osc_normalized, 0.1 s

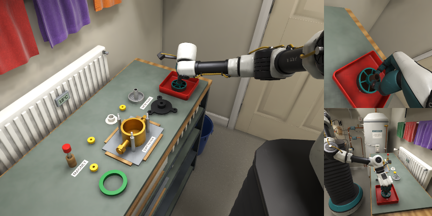R 299 -723 77, 0 -1 -100, 0 -100 1, 6, tips 17 32 124, 16 61 125, 7 45 63, -10 43 56, -22 42 51. Base. Camera 336 234 756, 3 -74 -67, -100 -6 2

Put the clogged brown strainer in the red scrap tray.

[0.000, 0.000, 0.000, 0.000, 0.000, 0.000, 1.00, -0.007, -0.044, 0.013, 0.000, 0.031, 0.012, 0.000, 0.000, 0.000, 0.000, 0.000, 0.000, 0.000, 0.000, 0.000, 0.000, 0.000, 0.000]
